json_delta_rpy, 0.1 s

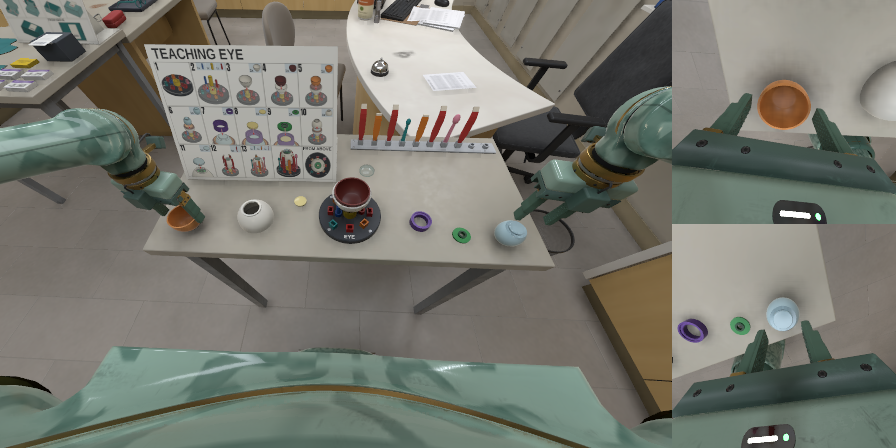R 421 -389 102, 0 -1 -100, -17 -98 1, 47. L 435 375 45, -1 0 -100, -17 -99 0, 84. Base. Camera 158 3 479, 52 2 -86, 4 -100 0

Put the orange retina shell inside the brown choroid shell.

{"left": {"grip": 0.59}}
